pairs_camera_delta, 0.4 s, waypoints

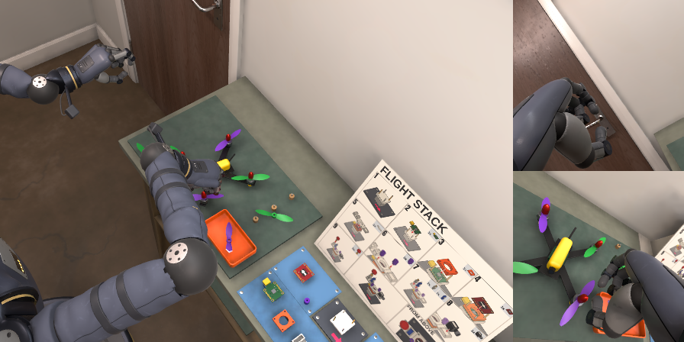R -131 40 1333, -6 54 84, 93 -27 24, 6, tips 17 32 106, 18 62 107, 6 43 74, -10 40 66, -21 39 59. L -325 -265 1379, 65 -3 76, -54 69 49, 10, tips 18 -29 106, 18 -65 108, 6 -44 74, -10 -40 66, -21 -39 60. Camera 1246, 6 -54 -84

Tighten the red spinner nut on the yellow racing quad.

R: position x=+0 y=+0 z=+0 rotation rx=+1.6 ry=-11.2 rz=-17.6 grip=+4 thumb thumb_x=+0 thumb_y=-3 thumb_z=+1 index index_x=+0 index_y=+3 index_z=+1 middle middle_x=+1 middle_y=+0 middle_z=+1 ring ring_x=+0 ring_y=+0 ring_z=+1 little little_x=+0 little_y=+0 little_z=+0 | L: position x=+0 y=+1 z=+1 rotation rx=+0.0 ry=+0.0 rz=+0.0 grip=+1 thumb thumb_x=+0 thumb_y=+1 thumb_z=+0 index index_x=+0 index_y=+0 index_z=+0 middle middle_x=+0 middle_y=+0 middle_z=+0 ring ring_x=+0 ring_y=+0 ring_z=+0 little little_x=+1 little_y=+0 little_z=+0
